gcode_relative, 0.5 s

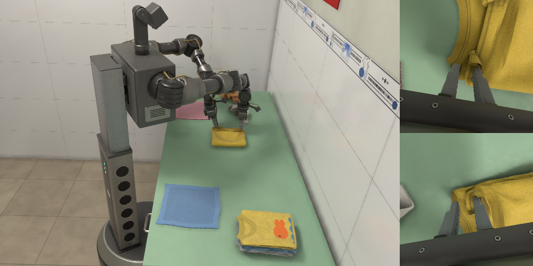R 614 -15 814, -1 0 -100, -53 -85 0, 24. L 492 60 817, 25 -15 -96, -53 -85 0, 24. Base. Camera -426 -1415 1838, 41 74 -53, 88 -47 3

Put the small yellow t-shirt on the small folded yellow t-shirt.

T1 G91 G1 X3.8 Y6.7 Z16.2 A0.1 B0.0 C0.1 S43.7
T2 G91 G1 X3.6 Y6.6 Z16.6 A0.0 B0.0 C0.0 S43.5
